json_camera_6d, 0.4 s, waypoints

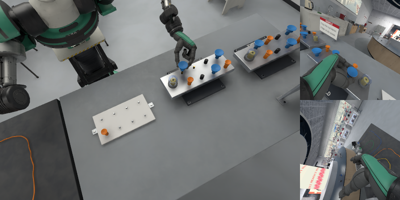R -640 11 239, 24 82 -53, -89 40 23, 96, tips 15 -12 123, 21 106 124, 4 106 125, -13 107 122, -28 104 102. L 138 -147 671, -19 97 15, -95 -22 21, 10, tips 15 -30 124, 15 -66 125, 6 -45 63, -10 -43 56, -22 -41 51. Base. Camera 665, -8 -44 -90
{"right": {"position": [-0.640, 0.011, 0.239], "rotation": [-0.401, -0.411, -0.819, -0.885, 0.404, 0.230], "gripper": 0.096, "thumb": [0.015, -0.012, 0.123], "index": [0.021, 0.106, 0.124], "middle": [0.004, 0.106, 0.125], "ring": [-0.013, 0.107, 0.122], "little": [-0.028, 0.104, 0.102]}, "left": {"position": [0.138, -0.147, 0.671], "rotation": [-0.236, 0.106, -0.966, -0.953, -0.221, 0.208], "gripper": 0.010, "thumb": [0.015, -0.030, 0.124], "index": [0.015, -0.066, 0.125], "middle": [0.006, -0.045, 0.063], "ring": [-0.010, -0.043, 0.056], "little": [-0.022, -0.041, 0.051]}, "base": [0.000, 0.000, 0.000]}

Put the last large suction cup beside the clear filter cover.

{"right": {"position": [-0.640, 0.012, 0.240], "rotation": [-0.401, -0.411, -0.819, -0.885, 0.404, 0.231], "gripper": 0.096, "thumb": [0.015, -0.012, 0.123], "index": [0.021, 0.106, 0.124], "middle": [0.004, 0.106, 0.125], "ring": [-0.013, 0.107, 0.122], "little": [-0.028, 0.104, 0.102]}, "left": {"position": [0.139, -0.143, 0.679], "rotation": [-0.235, 0.110, -0.966, -0.954, -0.218, 0.207], "gripper": 0.000, "thumb": [0.016, -0.039, 0.122], "index": [0.016, -0.057, 0.123], "middle": [0.006, -0.045, 0.062], "ring": [-0.010, -0.044, 0.056], "little": [-0.021, -0.041, 0.051]}, "base": [0.000, 0.000, 0.000]}
